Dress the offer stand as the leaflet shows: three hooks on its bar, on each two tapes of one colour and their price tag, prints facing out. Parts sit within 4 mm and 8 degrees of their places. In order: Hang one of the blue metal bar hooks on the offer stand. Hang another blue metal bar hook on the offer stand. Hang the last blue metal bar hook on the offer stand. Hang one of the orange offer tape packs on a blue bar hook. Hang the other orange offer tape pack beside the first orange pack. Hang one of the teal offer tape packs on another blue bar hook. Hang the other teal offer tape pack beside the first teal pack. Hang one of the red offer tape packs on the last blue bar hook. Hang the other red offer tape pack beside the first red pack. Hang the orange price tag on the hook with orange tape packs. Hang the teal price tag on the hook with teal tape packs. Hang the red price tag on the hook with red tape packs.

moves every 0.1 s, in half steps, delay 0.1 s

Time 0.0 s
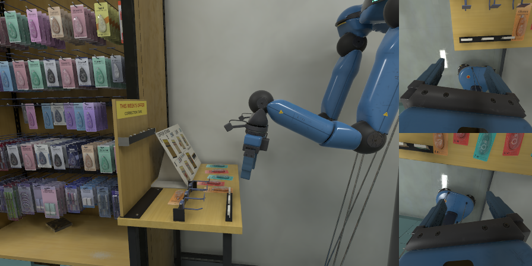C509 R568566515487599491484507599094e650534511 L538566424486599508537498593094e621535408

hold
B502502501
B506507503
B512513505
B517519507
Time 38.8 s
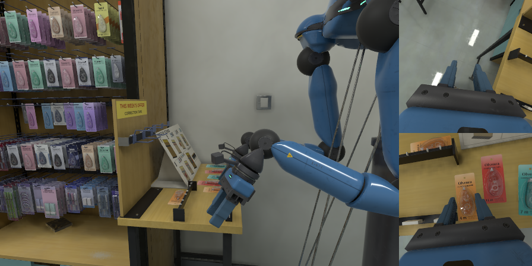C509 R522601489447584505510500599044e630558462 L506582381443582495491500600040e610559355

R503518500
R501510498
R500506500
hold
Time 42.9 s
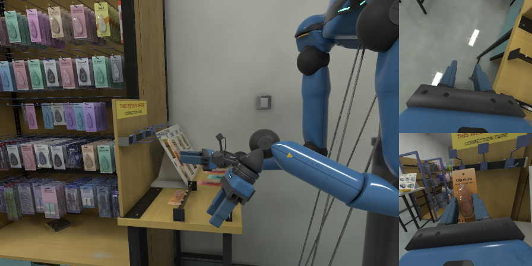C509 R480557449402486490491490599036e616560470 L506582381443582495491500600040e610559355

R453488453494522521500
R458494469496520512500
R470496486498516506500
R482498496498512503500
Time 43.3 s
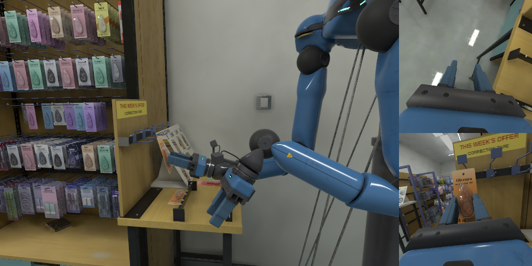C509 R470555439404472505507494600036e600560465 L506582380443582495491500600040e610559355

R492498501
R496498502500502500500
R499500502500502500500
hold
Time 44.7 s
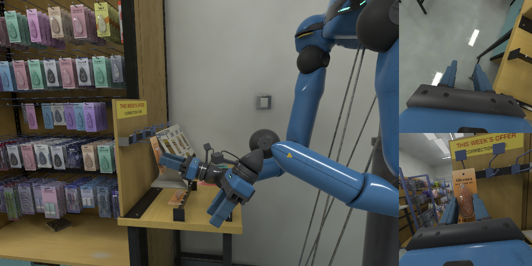C509 R465556439406469512514495599036e593559462 L506582381443582495491500600040e610559355

R492502501
R493502499500500503500
R494502501
R497500500500500500500
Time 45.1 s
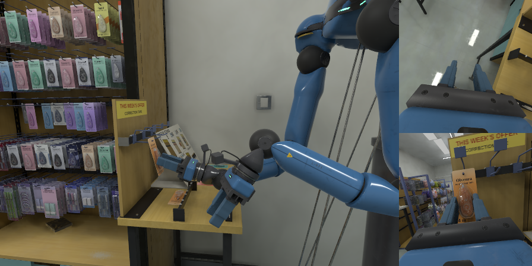C509 R463557440406468512514495599036e591558461 L506582381443582495491500600040e610559355

hold
R500500500
hold
hold
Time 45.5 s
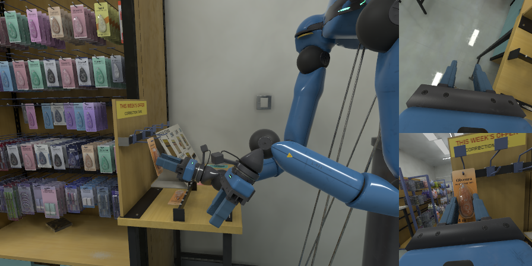C509 R462557440406468512514495599036e590558461 L506582381443582495491500600040e610559355

R493502502500500503500
R488502503501500506500
R485502503501500508500
R483504502501500506500
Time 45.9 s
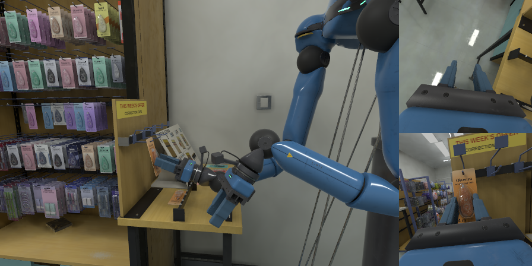C509 R460557440407465512514495599036e588557460 L506582381443582495491500600040e610559355

R483502502501500506500
R483500502501500508500
R478500503503500510500
R472500503503500510500
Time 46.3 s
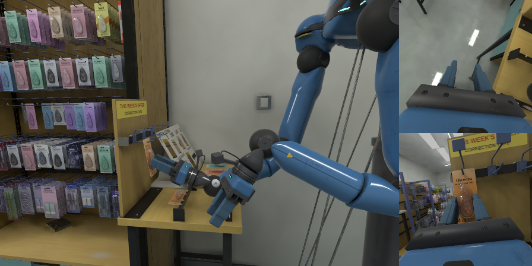C509 R456558441409460511514495599036e582556459 L506582381443582495491500600040e610559355

R469500506501500508500
R471500505501500508500
R478500503501500506500
R486500502500500503500
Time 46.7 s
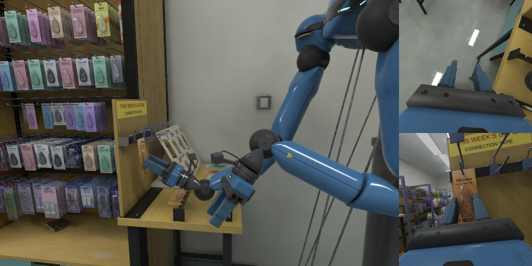C509 R450558442412454511515495599036e572551457 L506582381443582495491500600040e610559355

R493500502
hold
R499498502499500502500
hold
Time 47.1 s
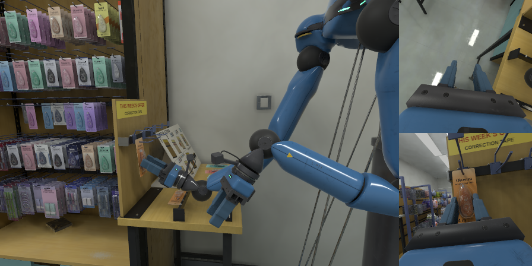C509 R448558442412453511515495599036e568550456 L506582381443582495491500600040e610559355

hold
hold
R501500498502500501516
hold
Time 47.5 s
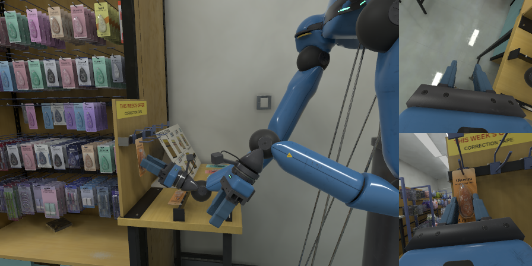C509 R448558442413452511515495599036e568549456 L506582381443582495491500600040e610559355

hold
hold
hold
hold
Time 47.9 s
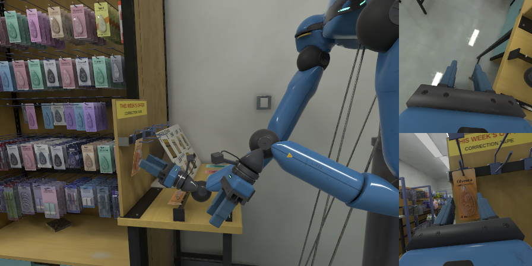C509 R448558442413452510515495599052e567549456 L506582381443582495491500600040e610559355

hold
R517502498
R534506496501500498500
R539508495505500494500
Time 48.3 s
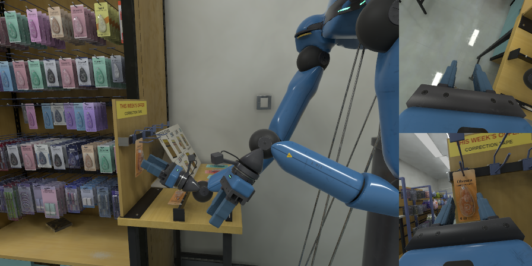C509 R451559442413452510515495599052e569550456 L506582381443582495491500600040e610559355

R535504497512498491500
R525506504520498485500
R516510512526498480500
R512514520527496475500
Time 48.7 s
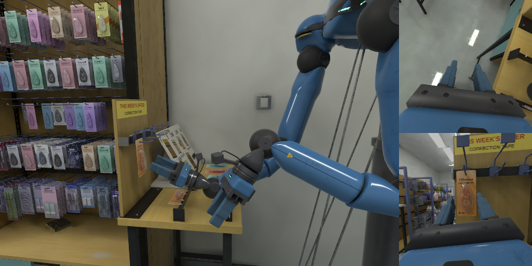C509 R457560442408460505513482598052e581555460 L506582381443582495491500600040e610559355

R512516527525494474500
R512516530520492472500
R512518533515492468500
R512518533510490467500
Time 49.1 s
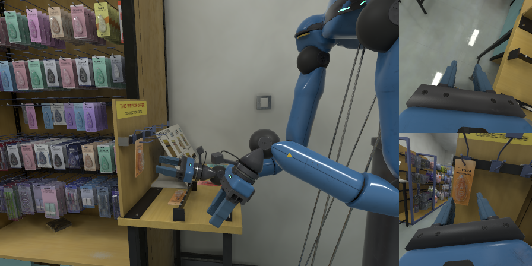C509 R460564448402480494502464593052e593559465 L506582381443582495491500600040e610559355

R510520533507490465500
R510522533506492464500
R511522531506490467497
R511522531509488466500
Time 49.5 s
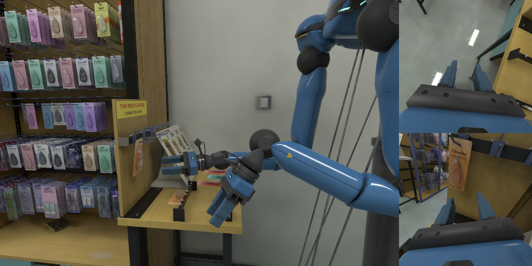C509 R462568455401507487485461591052e600560468 L506582381443582495491500600040e610559355

R511522531513490467500
R510520529518490471500
R509518525521488473500
R509518525523486475500
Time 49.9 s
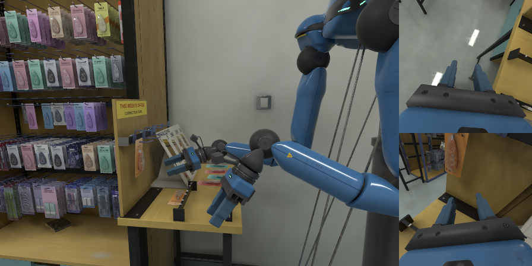C509 R465573462407532481468456584049e600560469 L506582381443582495491500600040e610559355

R509518525524484476500
R510518523524484476500
R508516522524484476500
R508518522523482477500
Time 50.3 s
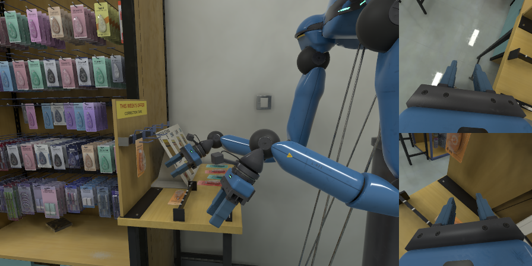C509 R467577467418552478450450570049e595559470 L506582381443582495491500600040e610559355

R510518523520482478500
R510520523520480475500
R510520523518480474500
R511520521514480473500
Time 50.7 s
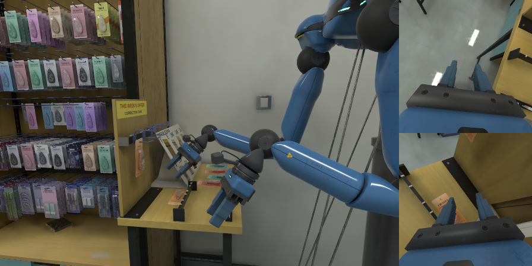C509 R469581472432570476431451553049e587558472 L506582381443582495491500600040e610559355

R512518520512480472500
R511520519512480472500
R512520517511480470500
R512520514506480469500
